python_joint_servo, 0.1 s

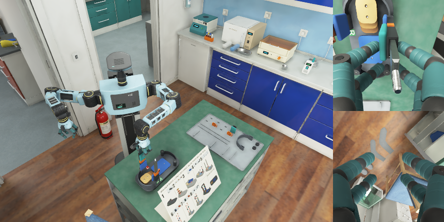R joints 86 117 -65 138 -72 103 128, 253 -401 233, 0 0 -100, 26 97 0, 37, tips 19 -27 132, 19 27 131, -19 27 131, -19 -27 131. L joints 106 17 -97 76 -74 90 -90, 517 42 226, 0 -2 -100, -85 -53 1, 20, tips 18 18 131, 19 -19 131, -19 -14 131, -19 14 131. Torso joints 751. Base. Camera 1357 -38 1314, -72 20 -67, 27 96 -1
right.servo_j([1.497, 2.048, -1.129, 2.411, -1.263, 1.789, 2.235])
right.gripper.move(0.037)
right.move_thumb(0.019, -0.027, 0.132)
right.move_index(0.019, 0.027, 0.131)
right.move_middle(-0.019, 0.027, 0.131)
right.move_ring(-0.019, -0.027, 0.131)
left.servo_j([1.856, 0.304, -1.699, 1.328, -1.287, 1.578, -1.577])
left.gripper.move(0.020)
left.move_thumb(0.018, 0.018, 0.131)
left.move_index(0.019, -0.019, 0.131)
left.move_middle(-0.019, -0.014, 0.131)
left.move_ring(-0.019, 0.014, 0.131)
torso.move(0.751)
base.move(0.000, 0.000, 0.000)

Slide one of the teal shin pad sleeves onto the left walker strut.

left.servo_j([1.838, 0.312, -1.708, 1.344, -1.299, 1.556, -1.571])
left.gripper.move(0.006)
left.move_thumb(0.019, 0.017, 0.131)
left.move_index(0.019, -0.018, 0.131)
left.move_middle(-0.019, -0.013, 0.131)
left.move_ring(-0.019, 0.013, 0.131)
